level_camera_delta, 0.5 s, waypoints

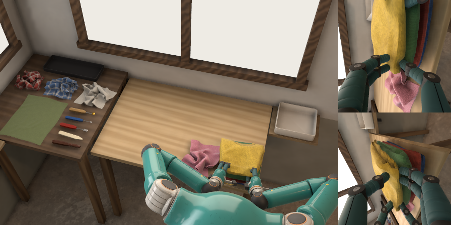R 341 1559 983, 4 52 85, -13 85 -51, 18, tips 0 -19 145, 12 16 147, -12 17 147. L 225 1559 1015, 38 52 77, -14 85 -51, 18, tips 0 18 146, 12 -17 147, -12 -17 147. Base. Camera 2407, -2 75 66, 100 2 0

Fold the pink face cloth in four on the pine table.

R494496480487500503501t500501500i500502500m500500500 L494497480488500504501t500500500i500500500m500500500 B500500500
